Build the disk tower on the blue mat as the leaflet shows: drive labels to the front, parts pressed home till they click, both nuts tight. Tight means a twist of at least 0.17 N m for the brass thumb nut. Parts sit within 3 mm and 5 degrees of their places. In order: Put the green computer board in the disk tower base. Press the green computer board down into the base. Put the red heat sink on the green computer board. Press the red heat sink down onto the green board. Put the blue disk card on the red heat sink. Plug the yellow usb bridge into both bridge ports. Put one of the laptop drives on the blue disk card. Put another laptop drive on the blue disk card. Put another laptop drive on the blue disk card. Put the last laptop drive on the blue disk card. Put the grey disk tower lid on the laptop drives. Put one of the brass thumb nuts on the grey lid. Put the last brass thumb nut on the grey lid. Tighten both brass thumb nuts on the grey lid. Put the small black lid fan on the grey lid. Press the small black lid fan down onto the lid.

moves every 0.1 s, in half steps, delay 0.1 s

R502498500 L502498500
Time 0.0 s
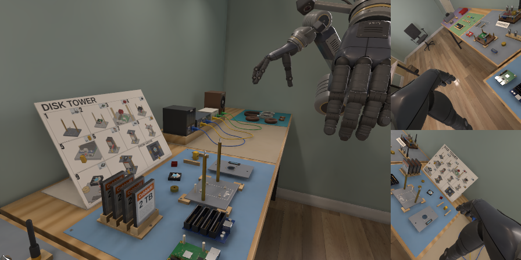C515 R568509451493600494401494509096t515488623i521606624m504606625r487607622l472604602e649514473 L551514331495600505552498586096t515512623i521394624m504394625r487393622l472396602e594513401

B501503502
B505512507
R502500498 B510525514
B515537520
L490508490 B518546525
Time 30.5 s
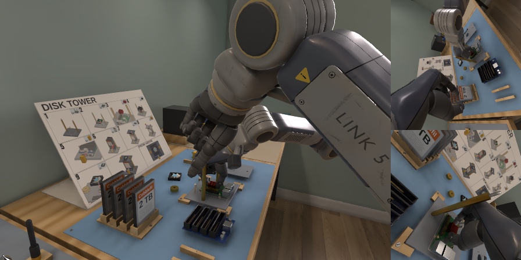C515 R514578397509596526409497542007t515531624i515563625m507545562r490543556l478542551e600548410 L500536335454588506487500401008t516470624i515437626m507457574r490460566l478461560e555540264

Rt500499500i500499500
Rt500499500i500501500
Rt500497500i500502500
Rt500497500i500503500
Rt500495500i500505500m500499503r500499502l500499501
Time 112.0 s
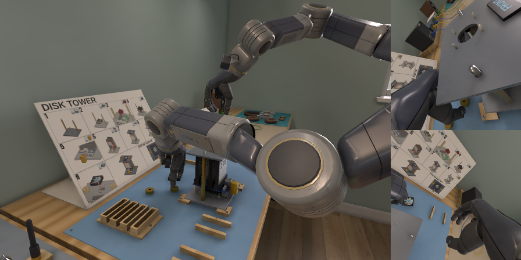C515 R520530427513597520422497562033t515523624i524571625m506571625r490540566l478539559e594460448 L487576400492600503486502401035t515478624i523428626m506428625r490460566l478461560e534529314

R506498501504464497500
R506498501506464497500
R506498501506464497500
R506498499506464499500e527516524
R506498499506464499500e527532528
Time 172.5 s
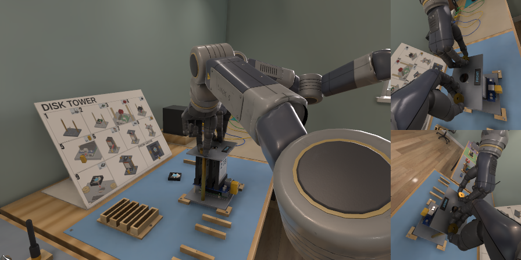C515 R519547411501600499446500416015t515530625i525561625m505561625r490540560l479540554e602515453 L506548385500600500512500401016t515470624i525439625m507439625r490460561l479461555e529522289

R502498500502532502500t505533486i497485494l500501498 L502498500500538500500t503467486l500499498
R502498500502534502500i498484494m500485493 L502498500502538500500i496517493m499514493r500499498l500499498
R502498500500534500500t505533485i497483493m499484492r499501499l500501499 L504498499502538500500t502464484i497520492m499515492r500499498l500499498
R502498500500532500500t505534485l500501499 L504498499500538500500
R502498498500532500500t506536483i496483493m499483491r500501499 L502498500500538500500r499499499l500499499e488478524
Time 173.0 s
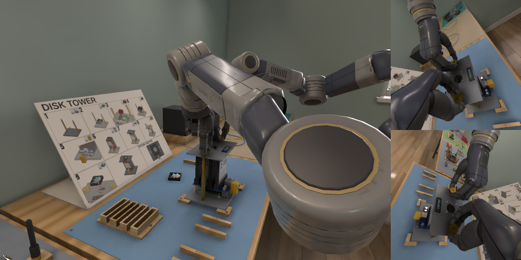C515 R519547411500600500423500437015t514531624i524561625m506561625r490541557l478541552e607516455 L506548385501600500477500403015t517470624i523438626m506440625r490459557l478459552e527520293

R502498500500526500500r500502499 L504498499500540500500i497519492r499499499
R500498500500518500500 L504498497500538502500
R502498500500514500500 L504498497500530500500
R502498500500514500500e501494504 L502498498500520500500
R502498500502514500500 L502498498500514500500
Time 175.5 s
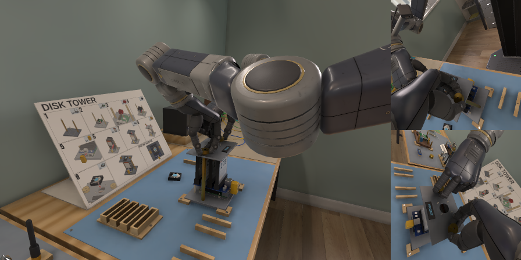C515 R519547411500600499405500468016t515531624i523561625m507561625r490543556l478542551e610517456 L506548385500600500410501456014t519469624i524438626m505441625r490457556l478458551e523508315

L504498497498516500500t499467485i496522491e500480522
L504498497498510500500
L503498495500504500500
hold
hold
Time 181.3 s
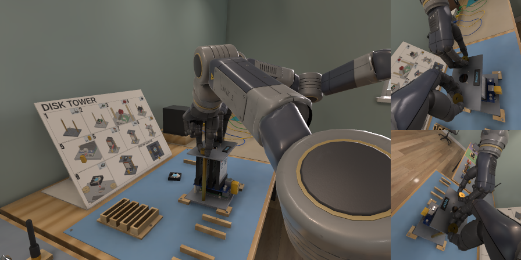C515 R519547411500600500449500414016t515531624i524561626m507562625r490541557l478542551e602514453 L507548385500600500517500402015t515469624i523439625m504439624r490459557l478459551e529522288

hold
R504498499500504500500 L500498500500504502500i497516494r500498499l500499499
R504498497500512500500 L500498500500512502500
R502498498500516500500 L500498500500516500500
R502498500500516500500 L500498500500518500500
R502498500500516500500 L500498500500518500500t501466485i498517493
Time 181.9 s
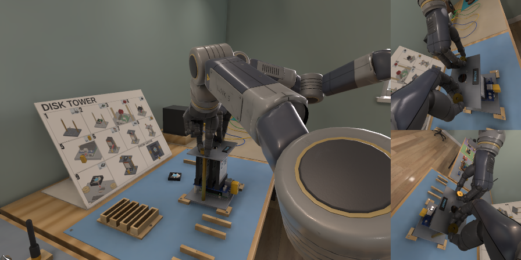C515 R519547411501600500441500419016t514531624i524561625m508562625r490542556l478542551e604515454 L507548385500600500507500400015t517469624i523438625m504439624r490457556l478458551e528522289

R502498500500518500500 L502498500500518500500
R502498500500518500500 L502498500500518500500
R502498500500518502500t507536483r500501499e507496507 L502498500500516500500
R502498500500518502500 L502498500500516500500t498467485
R500498500500516500500 L502498500500518500500e493488507
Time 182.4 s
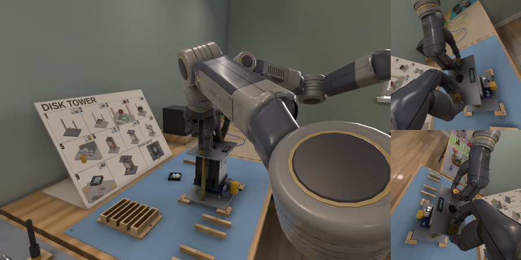C515 R519547411500600500429500429015t511531624i524560625m508562626r490542556l478542551e606515455 L507548385500600500493500400014t518468624i524439625m504438625r490457556l478458551e528521290

R500498500500516500500t510536483m497481491 L502498500500518500500
R502498500500518500500 L502498500500518500500
R500498500500518500500 L502498500500518500500
R500498500502518500500t511536483 L502498500500518500500t496467485m502516492
R500498498500512500500 L502498500500512500500
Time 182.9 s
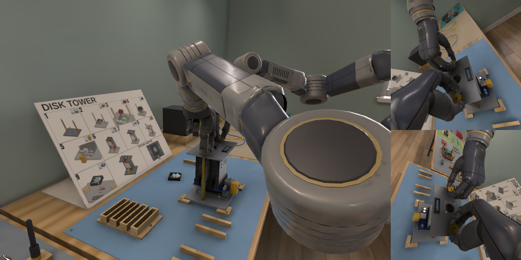C515 R519547411501600500418500443013t512532624i525561626m504560625r490543556l478542551e608516456 L507548385500600500475500403014t517468624i524439625m504439625r490457556l478458551e526519293

Rt511535483i495482492m502485492
L504498499i497516494m499515493
hold
Ri497479491m499487493
Rt504521493i499487496m499493497 Lt497480493i498509497m500508496
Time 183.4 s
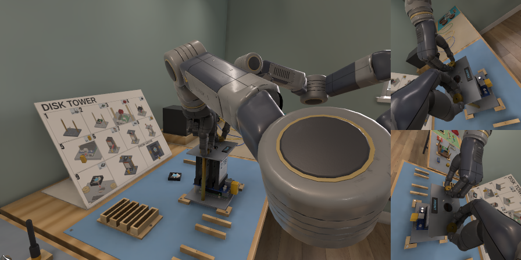C515 R519547412500600500417500444014t515531624i522563626m506558624r490543556l478542551e609516456 L507548385501600500473500404015t516469624i524439625m505439625r490457556l478458551e526519293

R505498493500500500500t500502500i500499500m500499500 Lt500498500i500501500m501501500
Rt499499500i500501500m501502501 Lt501501500i500499500m501499500
R503498495t500498500i500502500m500503500 Lt501502500i500497500m501497500
Rt500497500i500503500m500504500 Lt500502500i500497500m501497500
Ri500504500m500504500
Rt500498499i500502500m500503500 Lt499501499m500499500
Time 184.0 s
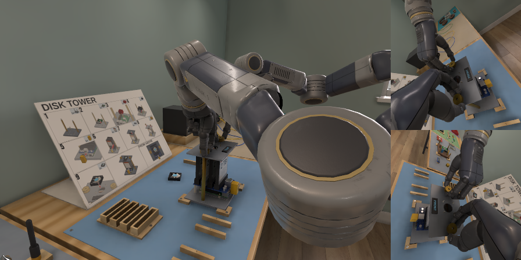C515 R519547411500600499417500445021t514527625i523566626m506562625r490543556l478542551e608516456 L507548385500600500473500404021t517473625i524436625m506436625r490457556l478458551e526519293

Rr500500501l500500501
Rt501500499m500502500r500499504l500499503 Lr500501501l500500501
Rt501501500i501499499r500497505 Lt499500500r500502504l500502504
Rr500498506l501498505 Li500499500m500499500r500501503l500501503
Rr500499503l500499503 Lr500501506l500501504
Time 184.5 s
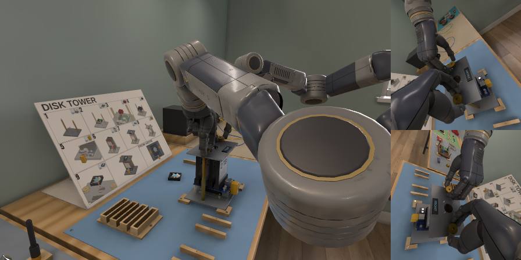C515 R519547411501600499417500444025t515526624i523567625m506566625r490540560l478540554e608516456 L507548385501600500473500404023t516474624i524435625m506435625r490458558l478459553e526519293

Rr500500502l500500503 Li500499500
Rt500498500i500502500m500503500r500500502l500500503 Lt499502500i500497500m500497500l501502504
R502496500l500500502 L502496498r500500502
Rr500500502 Lr500500502l501501503
R504496497r500500502l501500501 L500494500r500500502
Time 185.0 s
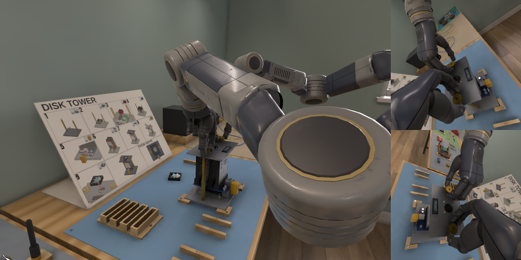C515 R519547411501600499417500444028t515525624i524568625m506568625r490540564l478540558e608516456 L507548385501600500473500404027t515475624i524432625m506432625r490459563l478461558e526519293

R506496497500494500500 L500496502500496502500
R504496499500484500500 L500498500500484502500r500501501
R502498500500470500500 L502500498500468500500
R502498498500454500500 L502498500500454500500
R502498498500450500500 L502498500500452500500e505504481
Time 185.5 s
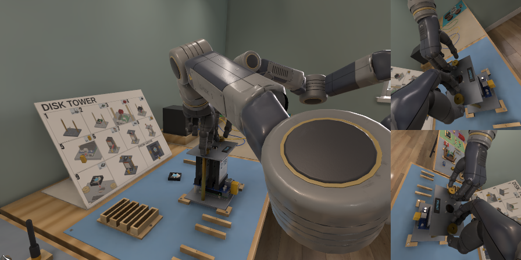C515 R519547411501600500424500435029t515525624i524569625m506569625r490540566l479540559e607515456 L506547385500600500485500401029t515475624i524432625m506431625r490460566l479461559e527520291

R502498500500460502500 L502498500500460500500
R502500500500474502500 L502500498500474500500
R502504500 L504504499
L502504500500498500500
R502502500
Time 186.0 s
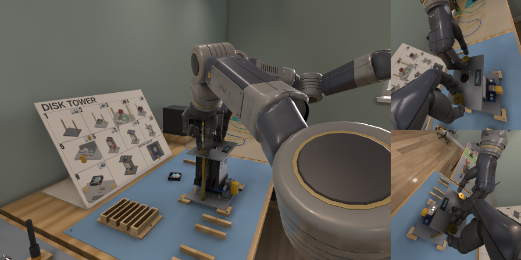C515 R519547411500600500448500415029t515525624i524569625m506569625r490540566l479540559e602514453 L506547385500600500515500401029t515475624i524432625m506431625r490460566l479461559e528521288

hold
Rt500502500i500497500m500498500 Lt500498500i500503500m500503500
Rt500504500i500496500m500496500 Lt500496500i500504500m500504500
Ri500496500 Li500504500m500504500
Rt500503500i500496500m500496500 Li500504500m500504500
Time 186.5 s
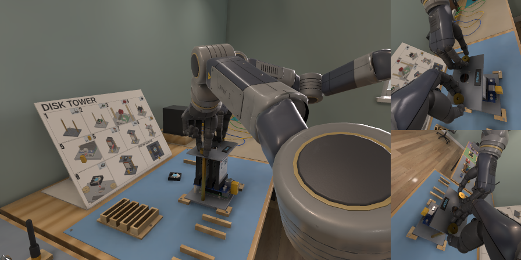C515 R519547411500600500447500415024t515527624i524566625m506566625r490540566l479540559e603514453 L506548385500600500515500401023t515473624i524435625m506434625r490460566l479461559e528521288

Rt500503500i500496500m500496500 Lt500502500i500504500m500504500
Rt500498500i500501500m500496500 Li500505500m500504500
Rt500501500i500499500m500499500 Li500499500m500505500
R504500499t501509498i499495499m500498499r500500499l500500499 Lt501494499i499503499m500502499
Rt501514497i499492498m500495498r500500497l500500497e496492503 Lt501487497i499506498m500504497r500500497l500499498
Rt501510497i499494498m500496498 Lt501487497m500504497l501500497
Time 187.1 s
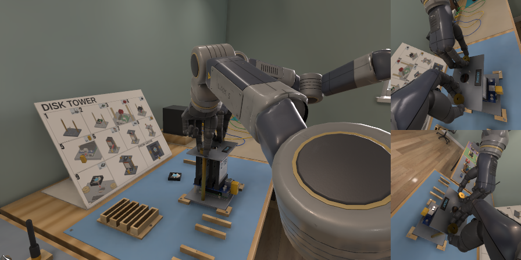C515 R519547411500600500447500415019t515529624i524563626m506563625r490540565l479540559e603515453 L506548385500600500515500401019t515473624i524438625m506439625r490460566l479461559e528521288

Rt502511497i499493498m500495498r500500497l501500497 Li499506498m500505498r500500497l501500497
Rr500500497 Li498507498m500506498r500500497l501499498
Rl500501498 Lt501489497r500500497l501500498
Rr500500497l500500498 Lt501488497r500500497l500500498
Lr500500497l500500498
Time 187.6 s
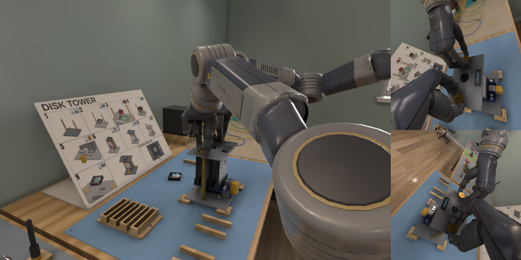C515 R519547411500600500447500415018t515530624i524563625m506563625r490540561l479540555e603514454 L506548385500600500515500401017t515471624i523438625m506439625r490460561l479461555e528521288

Rt502513497m499494498r500501497l500501498 Lt501487497i499508498l500500498
Rt502521493i498489496m499490496l500501498 Lr500499498l500499498
Rt503523492i498487496 Lr500499498
Rt503524491i498486495m500489495r499501499l500501499 Lt500486496i499508497l500499499
Rl500501499 Lm500506497r499499499l500499499
Rr500501499 Lt501485496
Rr500501499
Li498509497r500498499l500499499
Lt501484495m500507497
R502498498500506500500
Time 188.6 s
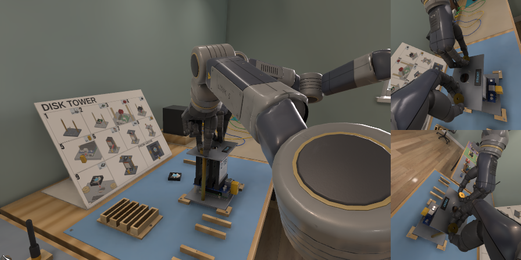C515 R519547411500600500447500415016t514531624i525562625m506562624r490542556l478542551e603514454 L506548385500600500516500401017t515471624i524438625m506439624r490457556l478458551e528521288

R502498498500512500500
R504498497500516500500
R504498497500518500500
R502498498500518500500t507527489i497484494m500488495r500501500
R502498498500516500500t507531487i496483494m500486494e507496505
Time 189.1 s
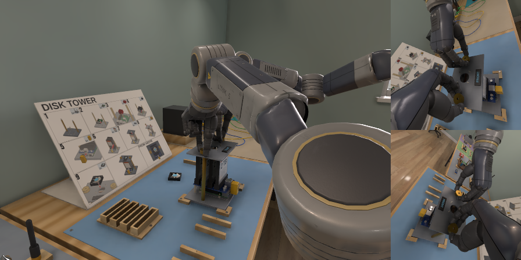C515 R519547411500600500436500423016t513531624i525562625m506562624r490542556l478542551e605515454 L506548385500600500516500401017t515471624i524438625m507439624r490457556l478458551e528521288

R502498498500516500500t507530487m499487494
R502498500500518500500t506524491i497487496m499489496r500501499
R502498500500518500500t507525491
R502498500502518500500t507528488i498485494m500487494
R502498500502518500500t507531486i497483493m499485493
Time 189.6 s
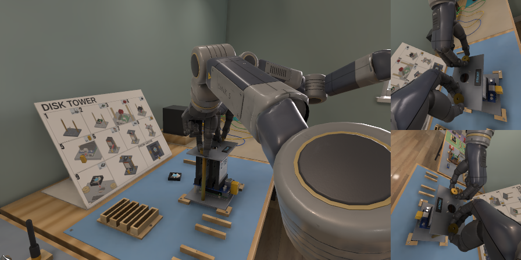C515 R519547411501600499426500433016t513531624i524561625m506562625r490543556l478542551e607515456 L506548385500600500516500401017t515471624i524438625m507439624r490457556l478458551e528521288

R500498500500518502500t508534485i496483493m499483492
R500498500500518502500i496483493
R502498500500516500500
R502498500500510500500 Lm499506498
hold
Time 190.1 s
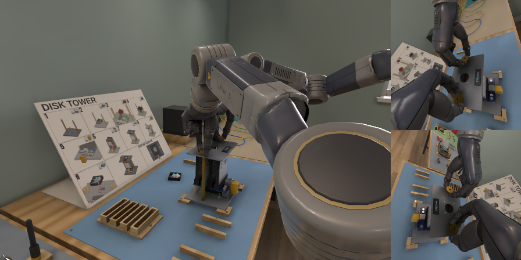C515 R519547411500600500416500445015t512531624i524561625m506562625r490543556l478542551e609516456 L506548385500600500516500401017t515471624i524438625m506439625r490457556l478458551e528521288

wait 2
Rt506520493i498490496m500491496 Lt500491498i499505499m500504499
Rt501502500i500499500m500499500 Lt500499500i500501500m500501500
Rt500499500i500501500m500501500 Lt500501500i500499500m500499500
Rt500498500i500503500m500502500 Lt500502500i500498500m500498500
Rt500497500i500503500m500503500
hold
Rm500501500
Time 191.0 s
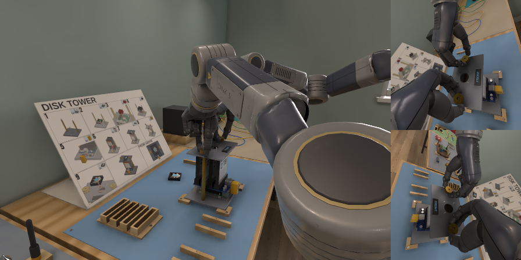C515 R519547411500600500416500446024t512527624i524565625m506566625r490543556l478542551e609516456 L506548385500600500515500401022t515473624i524436626m506436625r490457556l478458551e528521288

Rt502500500i499501500r500498504l501498502 Lt500499500
Ri499501500l501497503
Rt502501500r500498507l500499504
Rt502501500i500501500r500500504l500499503 Li500500499
Rr500500502
Rt501500500r500500502l500500502
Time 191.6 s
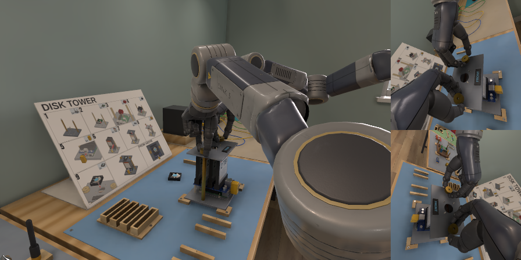C515 R519547411500600500416500446024t514527624i524566625m506566625r490541562l479540555e609516456 L506548385500600500515500401021t515473624i524436625m506436625r490457556l478458551e528521288

Rt500498500i500503500m500503500l500500502 Lt500502500i500498501m500497500
R502496500 L504496499
Rt500498500r500500502l500500502 L504494499i500497501
R502496500 L502494500i500498500m500497500r500501502l500501501
R502496500500496500500r500499501l501500502 Lr500502506l501502505
R502496500500484500500r500499501 L502498500m501498500r500501504l501503505
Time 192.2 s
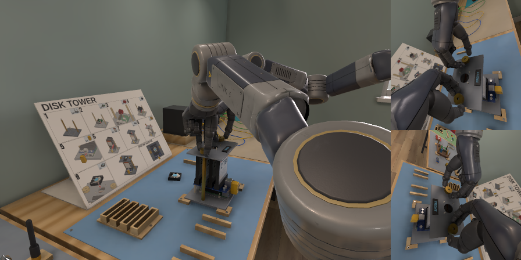C515 R519547411500600500416500446029t515525624i524569625m506569625r490541565l478539559e609516456 L507547385500600500515500401026t515475624i524432626m506433625r490457556l478458551e528521288

R502498500500468500500e485492497 Lr500503504l501502505
R502500500500452500500 L502498500r500502504l500500503
R500498500500448500500 Ll500500503
R502498498500456500500
R502500498500472500500 L502500500r500499502
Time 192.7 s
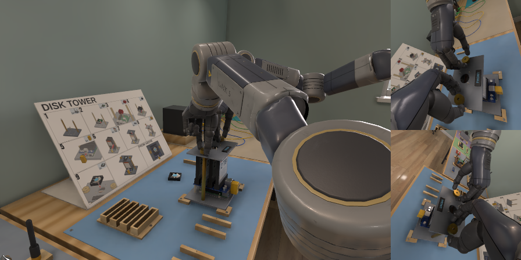C515 R519547411501600500438500422029t515525624i524569625m506569625r490540566l479539560e605514455 L507547385500600500515500401028t515475624i524432626m507431625r490461564l478461558e528521288

R502504500500488500500 L502502500l500500501
R502504500 L504504499
hold
hold
Rt500503500i500497500m500497500 Lt500498501i500504500m500504500
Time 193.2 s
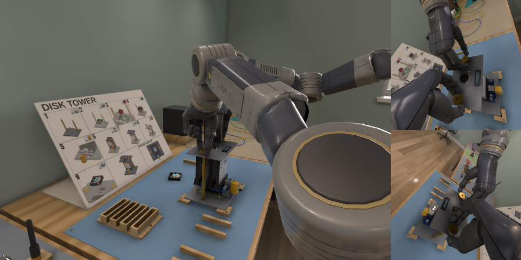C515 R519547411501600500448500414029t515525624i524569625m506569625r490540566l479539560e602514453 L507548385500600500515500401028t515475624i524432626m507431625r490460566l478461559e528521288

Rt500504500i500495500m500495500 Lt500496501i500506500m500505500
Rt500504500i500495500m500495500 Lt500495500i500506500m500505500
Rt500504500i500495500m500495500 Lt500497500i500506500m500505500
Rt500499500i500495500m500495500 Lt500499500i500507500m500505500
Rt501502500i500499500m500499500 Lt500495499i500503499m500502499
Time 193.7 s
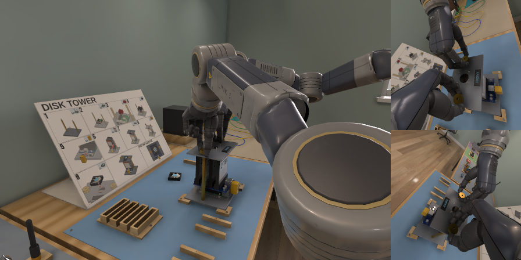C515 R519547411500600500448500415020t514527624i524563626m506563626r490540566l479539560e602514453 L507547385500600500515500401019t515473625i524439627m507438626r490460566l478461559e528521288

Rt501509498i499496499m500496498r500500498l500500498 Lt501487497i499505498m499504498r500500498l501500499
Rt502517495i499494497m500494496r500500497l500500497 L502500498t502480494i498507497m499507497r500500497l501500497
Rt502519494i499491497m500492496 Lt502479493i498509496m499508496
Rr500500497l501500497 Lt502479493i498511496m500509496r500500497l501500497
Rm499490497r500500497 Lr500500497
Ri498491497l501501498 Lt501480494l501499498
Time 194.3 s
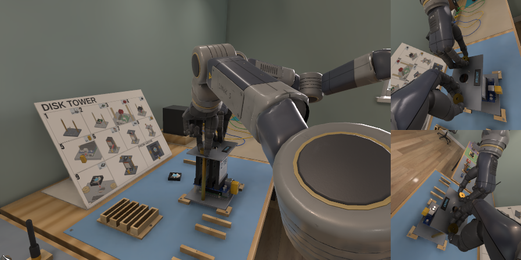C515 R519547411501600500448500415017t514530624i524562625m507563625r491540562l479539556e602514453 L507548385500600500515500401016t516470624i524439625m506438625r490460562l479461556e528521288

Rr499500497l500500498 Lr500500497l500500498
Rt503521493i498490496m500490495l500500498
Rt504532487i497484494m500485492r500501497l500500498 Lr500499497l500500498
Rt505535485i497483494m500483492r500501498l500501498
Rt505535484m499483492
